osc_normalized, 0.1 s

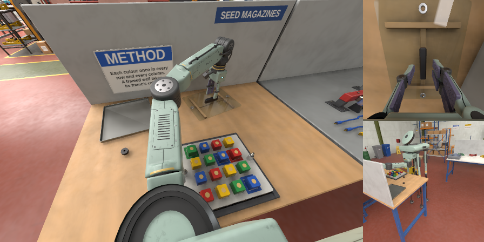R 789 -325 78, 0 0 -100, 97 23 0, 41. Base. Camera 233 -17 497, 66 -14 -74, -21 -98 0

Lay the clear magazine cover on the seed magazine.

[-0.003, -0.002, -0.066, 0.000, 0.000, 0.000, 0.31, 0.000, 0.000, 0.000]
